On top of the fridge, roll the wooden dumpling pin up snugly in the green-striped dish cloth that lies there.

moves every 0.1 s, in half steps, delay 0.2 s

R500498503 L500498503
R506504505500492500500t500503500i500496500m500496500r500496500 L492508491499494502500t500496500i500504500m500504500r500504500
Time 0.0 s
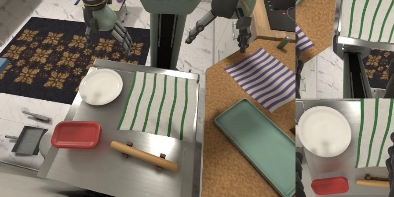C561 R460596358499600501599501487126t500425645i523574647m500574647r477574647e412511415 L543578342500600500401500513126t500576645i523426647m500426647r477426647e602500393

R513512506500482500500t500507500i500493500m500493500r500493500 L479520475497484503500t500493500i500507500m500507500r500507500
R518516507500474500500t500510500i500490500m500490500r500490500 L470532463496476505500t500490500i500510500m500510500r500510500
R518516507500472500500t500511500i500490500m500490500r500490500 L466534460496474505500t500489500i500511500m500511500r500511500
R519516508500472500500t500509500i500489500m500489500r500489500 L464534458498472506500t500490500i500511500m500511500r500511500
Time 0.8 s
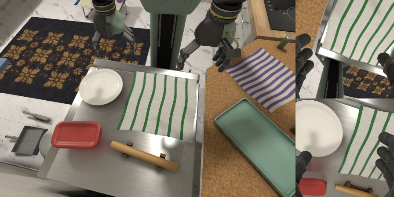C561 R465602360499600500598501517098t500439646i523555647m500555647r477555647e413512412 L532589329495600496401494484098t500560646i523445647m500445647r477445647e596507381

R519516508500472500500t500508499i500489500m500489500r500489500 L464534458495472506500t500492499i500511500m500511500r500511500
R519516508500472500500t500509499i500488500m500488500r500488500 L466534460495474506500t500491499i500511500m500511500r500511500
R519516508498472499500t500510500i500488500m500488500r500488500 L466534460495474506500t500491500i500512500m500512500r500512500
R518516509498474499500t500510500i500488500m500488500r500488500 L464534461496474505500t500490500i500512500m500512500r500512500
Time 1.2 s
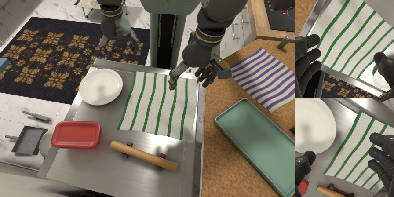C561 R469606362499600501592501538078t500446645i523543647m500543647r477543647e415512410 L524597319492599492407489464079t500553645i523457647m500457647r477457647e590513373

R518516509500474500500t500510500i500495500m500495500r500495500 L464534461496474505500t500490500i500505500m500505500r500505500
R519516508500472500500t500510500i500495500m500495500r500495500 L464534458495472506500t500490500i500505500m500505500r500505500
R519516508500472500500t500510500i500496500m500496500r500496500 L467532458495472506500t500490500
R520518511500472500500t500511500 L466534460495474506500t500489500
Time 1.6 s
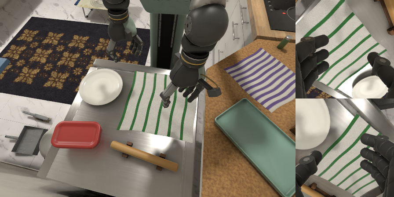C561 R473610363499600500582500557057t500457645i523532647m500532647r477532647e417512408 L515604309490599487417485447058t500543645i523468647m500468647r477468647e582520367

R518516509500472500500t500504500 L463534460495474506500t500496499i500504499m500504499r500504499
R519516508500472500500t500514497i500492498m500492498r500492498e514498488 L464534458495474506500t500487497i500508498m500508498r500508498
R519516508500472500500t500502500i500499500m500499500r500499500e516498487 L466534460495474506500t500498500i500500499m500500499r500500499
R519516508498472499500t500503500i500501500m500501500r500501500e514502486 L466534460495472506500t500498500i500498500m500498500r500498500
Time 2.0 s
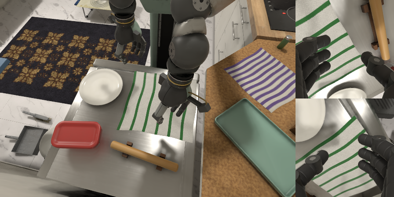C561 R477614364499600500568500573044t500466645i523528646m500528646r477528646e419513405 L507612299489598483430480431045t500534645i523471647m500471647r477471647e573528362

R519516508498474499500 L466532460496472505500i500496501m500496501r500496501
R518518509500472500500 L464532461496474505500
R518518509500472500500 L466532462495476506500
R519516508500472500500 L470530463493476505500
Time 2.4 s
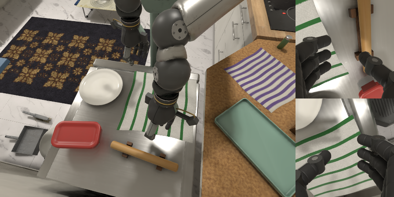C561 R481618366500600500551500586039t500470645i523527646m500527646r477527646e422513402 L499620290489597478447476419042t500531645i523471646m500471646r477471646e562537359

R521516509500472500500 L474526469495478503500
R521516509500472500500 L477522474497482503500
R519516508498474499500 L481518479497486503500
R513512506498480499500 L488510486497490503500
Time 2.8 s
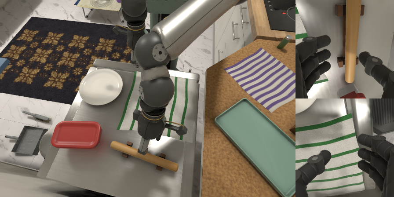C561 R485622367499600500531500595040t500470645i523528646m500528646r477528646e425514399 L492627281490596474463472412042t500531645i523471647m500471647r477471647e549547359

R507504503
hold
L503498505
hold
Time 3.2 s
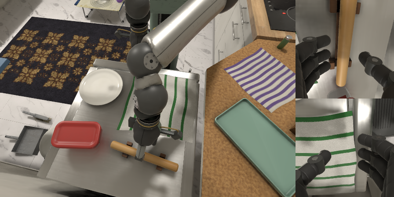C561 R487624368500600500519500598040t500470645i523528646m500528646r477528646e427515396 L490629278490596473468471410042t500531645i523471647m500471647r477471647e542553360

hold
hold
hold
R502498504 L505496507
R503496505 L507496508
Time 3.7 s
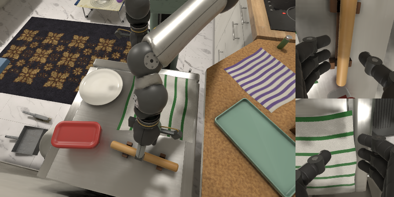C561 R487624368500600500520500598040t500470645i523528646m500528646r477528646e427515396 L490629278490596472468471410042t500531645i523471647m500471647r477471647e542553360

hold
hold
R502500501
L502502501
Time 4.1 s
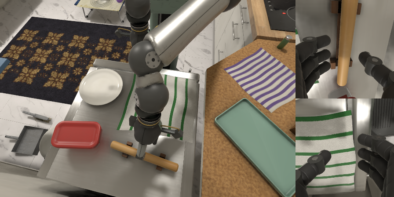C561 R487624368500600500520500598040t500470645i523528646m500528646r477528646e427514397 L490629279490596472468471410042t500531645i523471647m500471647r477471647e543552360

L500518497
L496538492
L496544489498502499500
L496542489
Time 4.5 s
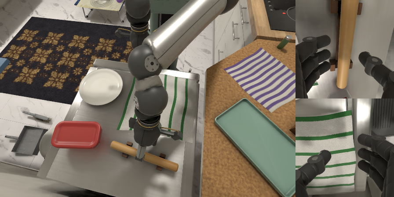C561 R487624368500600500520500598040t500470645i523528646m500528646r477528646e427514397 L490632278490596473468471410042t500531645i523471647m500471647r477471647e542554360

L498534490
L499526494499500502500
L501514498
hold
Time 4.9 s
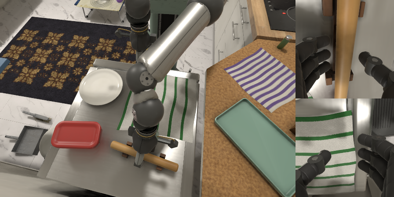C561 R487624368500600500520500598040t500470645i523528646m500528646r477528646e427514397 L488641275490596472467471410042t500531645i523471647m500471647r477471647e535565362

hold
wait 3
L505498507
hold
hold
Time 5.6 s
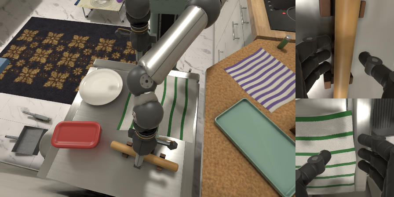C561 R487624368500600500520500598040t500470645i523528646m500528646r477528646e427514397 L488642274490596472467470410042t500531645i523471647m500471647r477471647e534567362

hold
Lt500498500i500503500m500503500r500503500
Lt500494500i500507500m500507500r500507500
L505498507t500491500i500510500m500510500r500510500
Lt500489500i500511500m500511500r500511500
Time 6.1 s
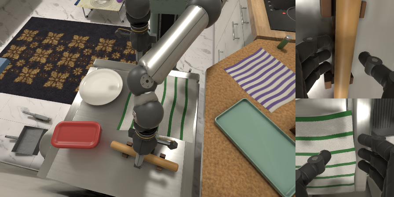C561 R487624368500600500520500598040t500470645i523528646m500528646r477528646e427514397 L488642274490596472467470410041t500530645i523472647m500472647r477472647e535567362

Lt500497500i500502500m500502500r500502500
Lt500489496i500505498m500505498r500505498
Lt500479491i500510496m500510496r500510496
Lt500471486i500516494m500516494r500516494
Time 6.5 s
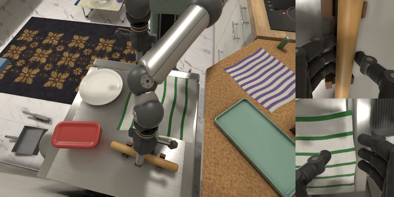C561 R487624368500600500520500598040t500470645i523528646m500528646r477528646e427514397 L488642275490596472467470410026t500523645i523480647m500480647r477480647e535566362

Lt500473487
Lt500473487i500517494m500517494r500517494
L503488505
L504470508
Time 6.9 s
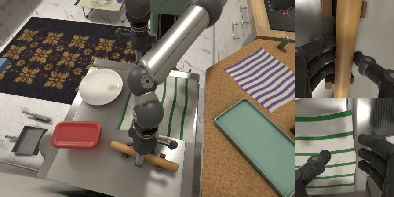C561 R487624368500600500520500598040t500470645i523528646m500528646r477528646e427514397 L488642275490596472467470410022t500520643i523480646m500480646r477480646e535566362

L507454516
L513442531501500498500
L520448552506498499500
L528472577510494498500
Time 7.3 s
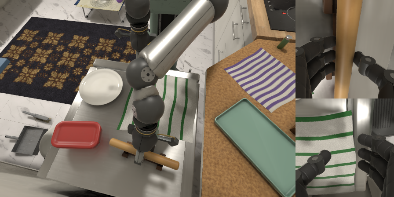C561 R487624368500600500520500598040t500470645i523528646m500528646r477528646e427514397 L488635276490596472467470410022t500520643i523481646m500481646r477481646e537561361

L533494590512494497500
L532504595512494497500
L532506597514494496500e560476492
L532508595514494496500e549482496
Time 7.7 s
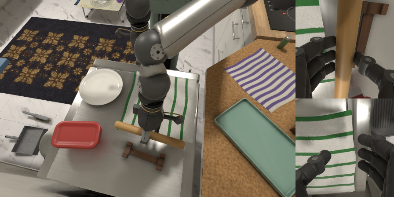C561 R487624368500600500520500598040t500470645i523528646m500528646r477528646e427515397 L494631293492597478470477407022t500520643i523481646m500481646r477481646e553548357

Re504496501 L532510595514494496500
L532510595514494496500e542488498
L531508592512494497500e534480502
L531510589514494496500e532488502
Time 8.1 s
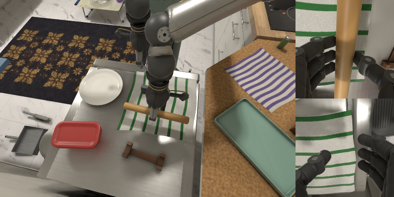C561 R487624368500600500520500598040t500470645i523528646m500528646r477528646e428514397 L500633314496599486474486405022t500520643i523481646m500481646r477481646e567543355

L529510585514494496500e528498500
L526508577512494497500e523490503
L523506567510496498500e515482507
L521506557507496498500e513490503
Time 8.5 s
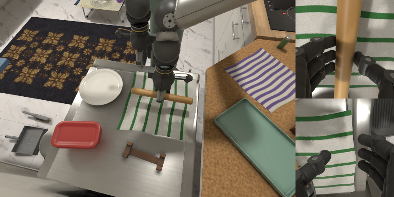C561 R487624368500600500520500598040t500470645i523528646m500528646r477528646e428514397 L507635333499600495478494403022t500520643i523481646m500481646r477481646e575540356

L515504542507496498500e510498500
L507502521e501504498
hold
hold
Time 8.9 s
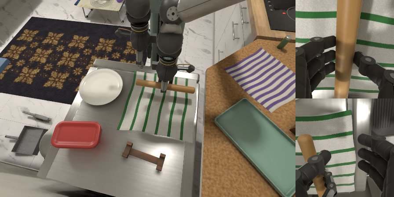C561 R487624368500600500520500598040t500470645i523528646m500528646r477528646e428514397 L510636343500600500480500402022t500520643i523481646m500481646r477481646e579537357

L500498503
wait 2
L499498502
L497498500
hold
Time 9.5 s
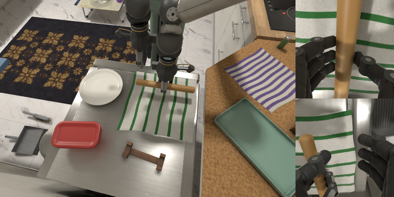C561 R487624368500600500520500598040t500470645i523528646m500528646r477528646e428514397 L510636343500600500480500402022t500520643i523481646m500481646r477481646e579538357

hold
L500514503
L500532503
L500536500
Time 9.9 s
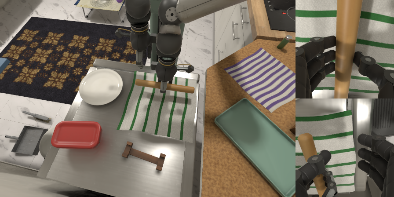C561 R487624368500600500520500598040t500470645i523528646m500528646r477528646e428514397 L510636343500600500480500402022t500520643i523481646m500481646r477481646e578538357

L500532500
L500524503
L500518503
L500510503
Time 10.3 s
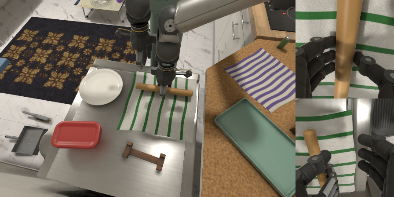C561 R487624368500600500520500598040t500470645i523528646m500528646r477528646e428514397 L510644343500600500480500402022t500520643i523481646m500481646r477481646e577542355

hold
hold
hold
hold
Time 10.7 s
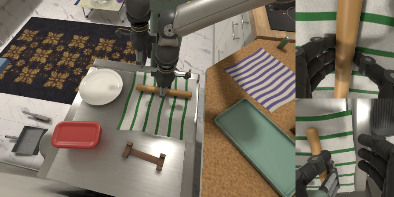C561 R487624368500600500520500598040t500470645i523528646m500528646r477528646e428514397 L510646343500600500480500402022t500520643i523481646m500481646r477481646e576544354

L502500501t500474488
L499500494
L498500483
L496500476
L496500476
L497500482
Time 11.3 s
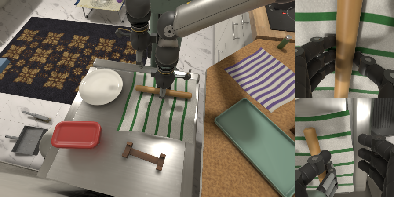C561 R487624368500600500520500598040t500470645i523528646m500528646r477528646e428514397 L509646341500600500480500402022t500520643i523481646m500481646r477481646e576544354

hold
L500500500
hold
hold
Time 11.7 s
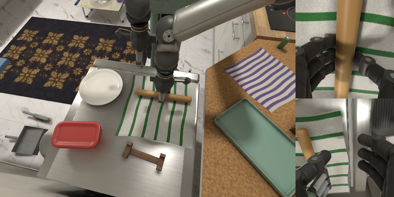C561 R487624368500600500520500598040t500470645i523528646m500528646r477528646e428514397 L508646337500600500480500402022t500520643i523481646m500481646r477481646e575545354

R502508494 Lt500486495i500509497m500509497r500509497
R503518487 Lt500501500i500501500m500501500r500501500
R502526481502500501500 Li500499500m500499500r500499500
R503528480 L502496501
R502528481 L502478501t500500499i500499500m500499500r500499500
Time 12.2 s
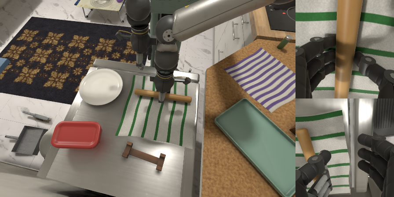C561 R488626367500600500520500598040t500470645i523528646m500528646r477528646e429515395 L508646337500600500480500402023t500521644i523481646m500481646r477481646e574545354

R504526483 L505456504i500499500m500499500r500499500
R504526485 L524448514t500504500i500495500m500495500r500495500
R503526487500500500500 L550456524t500506501i500494500m500494500r500494500
R503524490 L570476531t500506501i500494500m500494500r500494500
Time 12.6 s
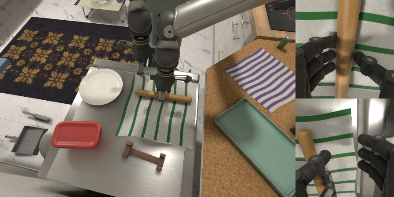C561 R488633362500600501520499598040t500470645i523528646m500528646r477528646e431519390 L509641337500600500480500402025t500522643i523479646m500479646r477479646e576542355

R503524493 L581496537t500505501
R504524495 L579504535e574496513
R501522498 L571506533
R499520502e505510491 L553518527
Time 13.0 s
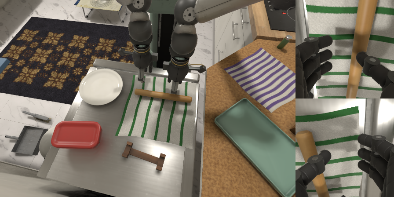C561 R488638359499600501520499598040t500470645i523528646m500528646r477528646e433523386 L522636343500600500480500402037t500527644i523473646m500473646r477473646e591538357

R499516502e505508491 L533532516
R499516502e502510491 L517536508
R499514502e502510491 L505532504
Re501506496 L499520502
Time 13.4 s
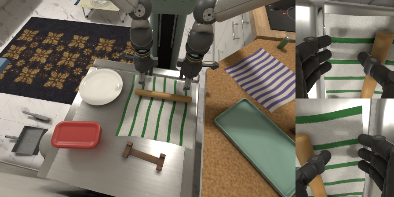C561 R489643359499600501520499598040t500470645i523528646m500528646r477528646e434526384 L535640349500600500480500402039t500529644i523472646m500472646r477472646e602540359

R500500503
hold
hold
hold
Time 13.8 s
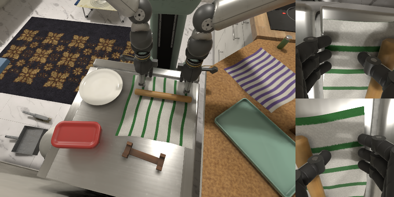C561 R489645359499600501520499598040t500470645i523528646m500528646r477528646e434527383 L535645349500600500480500402039t500529644i523472646m500472646r477472646e602543358

R497502503 L499500502502502501500
R497504503500502497500 L497502503
R499502504 L497504503
R499502504 L497504503
